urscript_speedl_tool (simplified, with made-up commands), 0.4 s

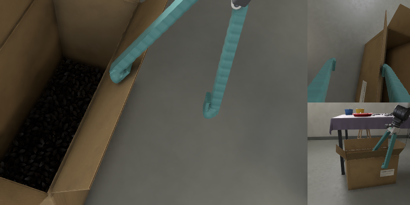R 84 684 453, -30 93 -20, -94 -25 21, 190. Camera 1094, 8 85 53, 100 -9 0

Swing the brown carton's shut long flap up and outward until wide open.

speedl(in_tool([-0.004, -0.102, 0.043, 0.10, -0.01, 0.02]), a=5)
rq_move(0)
